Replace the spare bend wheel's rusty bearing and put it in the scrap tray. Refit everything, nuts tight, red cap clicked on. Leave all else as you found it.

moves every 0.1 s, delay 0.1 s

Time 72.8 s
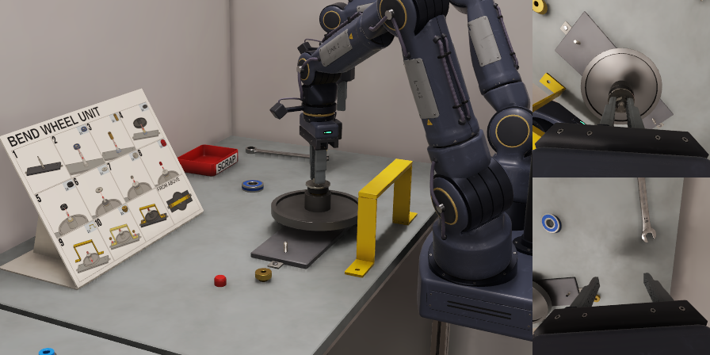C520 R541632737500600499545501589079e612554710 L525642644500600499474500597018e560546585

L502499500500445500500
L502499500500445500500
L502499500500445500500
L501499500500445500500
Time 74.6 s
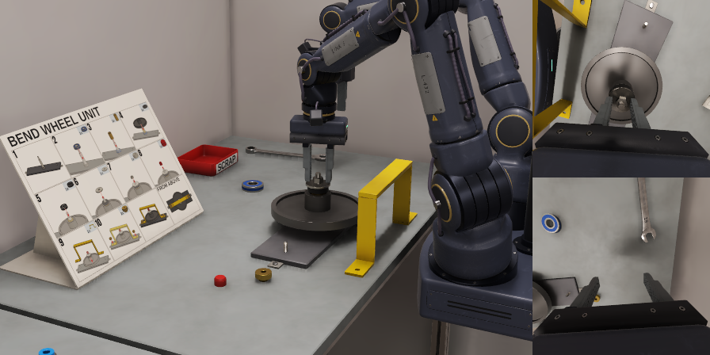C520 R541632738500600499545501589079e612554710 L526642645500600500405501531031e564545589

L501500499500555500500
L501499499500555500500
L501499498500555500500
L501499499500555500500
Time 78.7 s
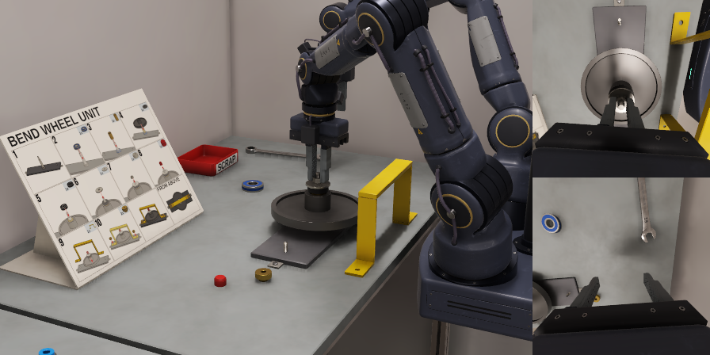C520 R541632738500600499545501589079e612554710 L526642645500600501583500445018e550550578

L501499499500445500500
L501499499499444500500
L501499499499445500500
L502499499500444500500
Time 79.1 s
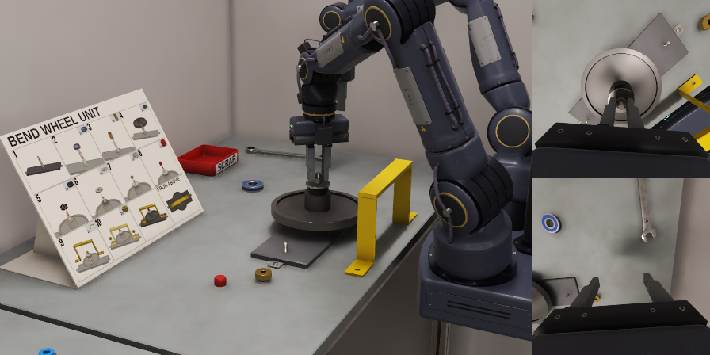C520 R541632738500600499545501589079e612554710 L525642645500600500595500532018e553548580

L502499499500445500500
L502499499500445500500
L502499499500446500500
L502499499500445500500
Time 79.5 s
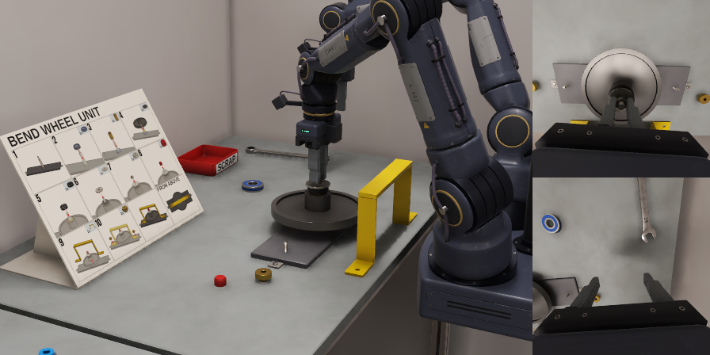C520 R541632738500600499545501589079e612554710 L525642644499600500542500591018e556547582

L502499500500446500500
L502499500500444500500
L502499500500444500500
L502499500500445500500
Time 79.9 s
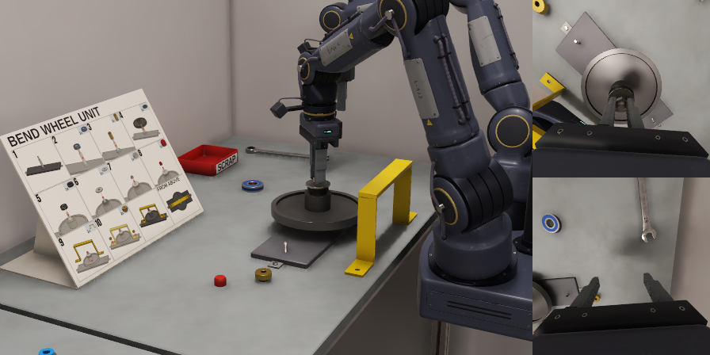C520 R541632737500600499545501589079e612554710 L525642644500600499474500596018e560546585

L502499500500446500500
L501499500500446500500
L501499500500445500500
L501499500500445500500
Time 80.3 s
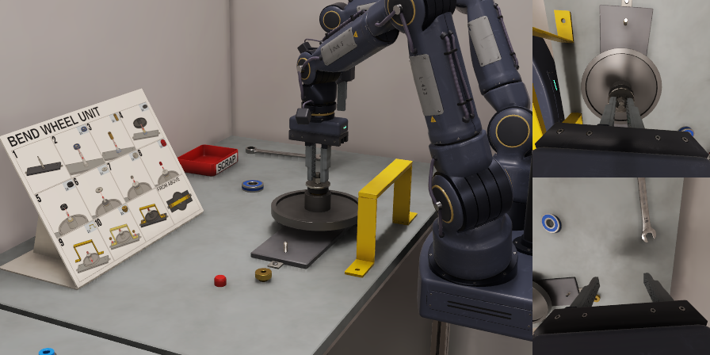C520 R541632737500600499545501589079e612554710 L525642644500600499408501538018e563545588

L501499500501450500513
L501499500501468500500
L501499500500488500500
L501500500500498500500
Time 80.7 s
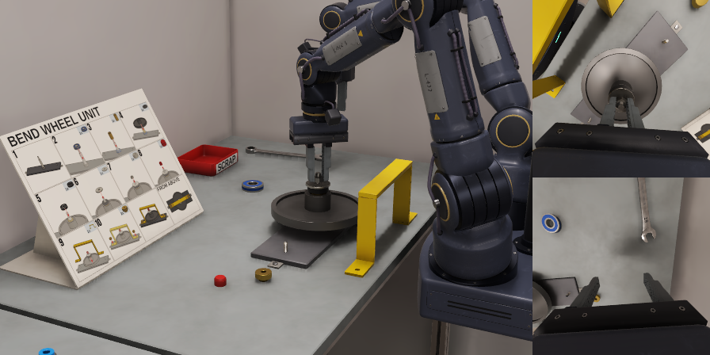C520 R541632738500600499545501589079e612554710 L525642644501600500402501481018e566544590

hold
L500500499
hold
hold
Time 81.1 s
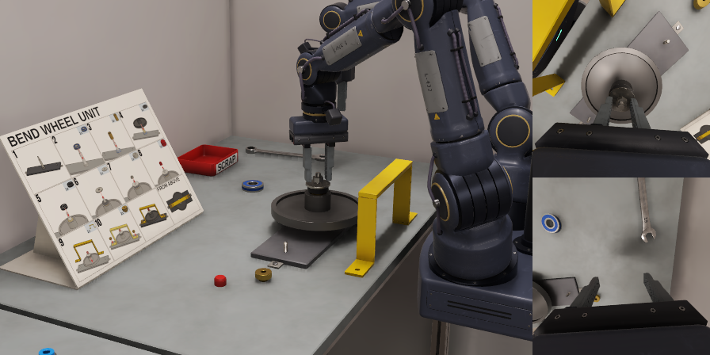C520 R541632738500600499545501589079e612554710 L525642645501600500402501481031e566544590

hold
L501499499500522500500
L501499499500545500500
L501499499500554500500
L501499499500556500500
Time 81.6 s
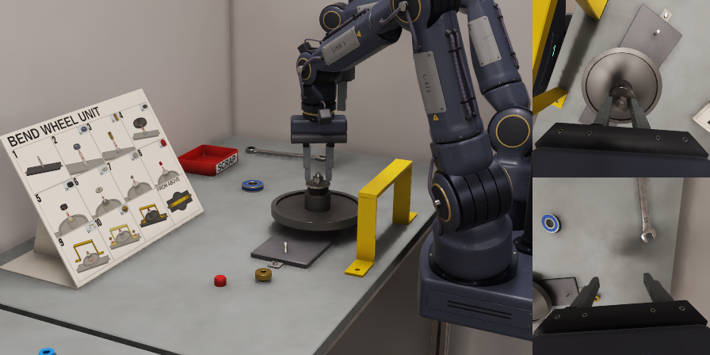C520 R541632738500600499545501589079e612554710 L525642645501600500401501511031e565545589

L501499499500555500500
L501500499500554500500
L501500499500554500500
L501500499501556500500
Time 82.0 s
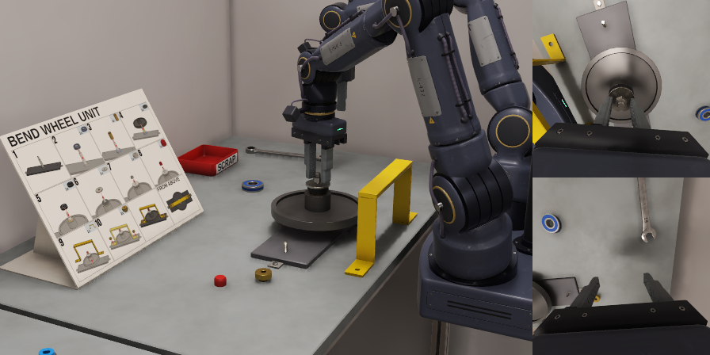C520 R541632738500600499545501589079e612554710 L526642645500600499439501579031e561545586

L501499499501556500500
L501499499500555500500
L500499500500554500500
L500500500500554500500
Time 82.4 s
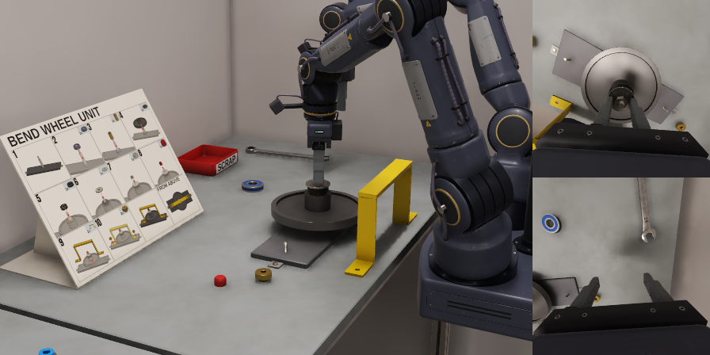C520 R541632738500600499545501589079e612554710 L526642644500600500517500599031e558546583

L501500499500555500500
L501499499500555500500
L501499499500555500500
L501499499500555500500
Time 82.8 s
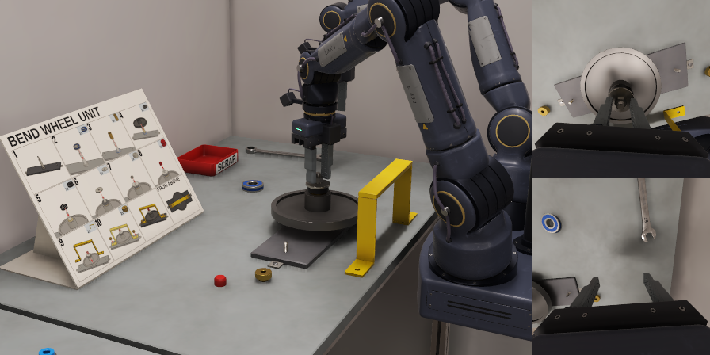C520 R541632738500600499545501589079e612554710 L526642645500600500582500557031e555548581

L501500499500556500500
L500500499500556500500
L500500499500555500500
L501499499500555500500
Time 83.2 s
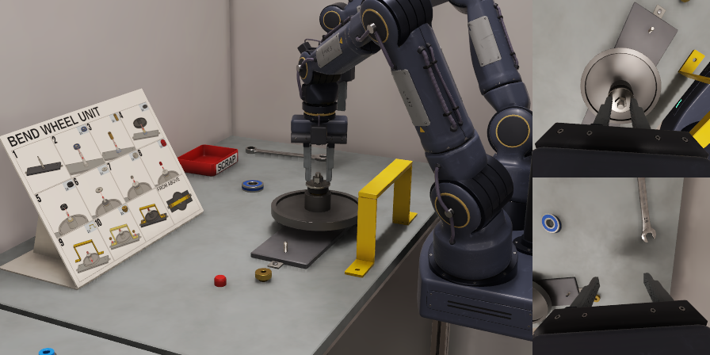C520 R541632738500600499545501589079e612554710 L526642644500600500598500480031e551549579

L501499499501555500500
L501499499501556500500
L501500499500554500500
L500500500500555501500
